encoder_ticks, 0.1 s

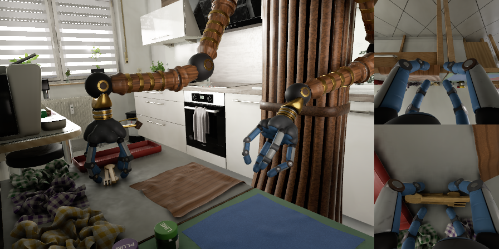R joints -17 29 20 63 -9 -91 -30, 751 -167 779, 0 0 -100, 87 50 0, 87, tips 0 -54 179, 53 0 179, 0 53 179, -53 0 179. L joints -8 -44 -10 121 -28 -36 -16, 386 157 788, 70 0 -71, -50 71 -49, 56, tips 0 38 179, 38 0 179, 0 -38 179, -37 0 179. Torso joints 493. Base. Camera 1007 630 1100, -58 -79 -22, -80 60 -5
1850,2384,2272,2765,1940,1018,1709,87,0,-54,179,53,0,179,0,53,179,-53,0,179,1955,1550,1932,3423,1725,1643,1866,56,0,38,179,38,0,179,0,-38,179,-37,0,179,493,0,0,2048

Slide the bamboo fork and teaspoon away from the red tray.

1850,2384,2271,2761,1940,1021,1709,87,0,-53,179,54,0,179,0,54,179,-53,0,179,1955,1550,1932,3423,1725,1643,1866,56,0,38,179,38,0,179,-1,-38,179,-38,0,179,493,0,0,2048
